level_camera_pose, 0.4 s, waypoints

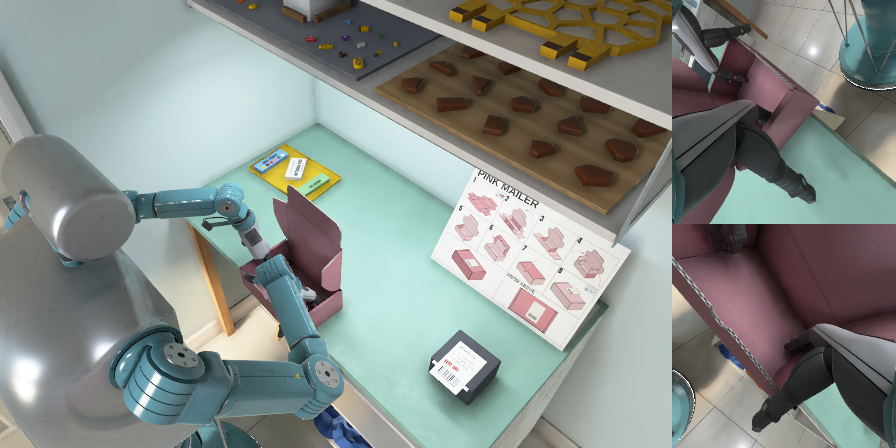R -123 1126 722, -11 93 -36, 65 34 68, 96, tips 14 -15 122, 21 106 124, 3 105 126. L -244 1119 943, -2 92 40, -62 -32 72, 96, tips 15 12 123, 20 -103 125, 5 -105 126. Base. Camera 1962, -2 73 69, 100 3 0
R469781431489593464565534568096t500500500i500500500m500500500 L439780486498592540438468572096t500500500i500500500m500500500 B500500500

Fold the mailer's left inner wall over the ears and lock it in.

R470784428486591461568538563087t502506502m490496500 L437779488497591541439465571090t499500500i503505502m499499499 B500499500
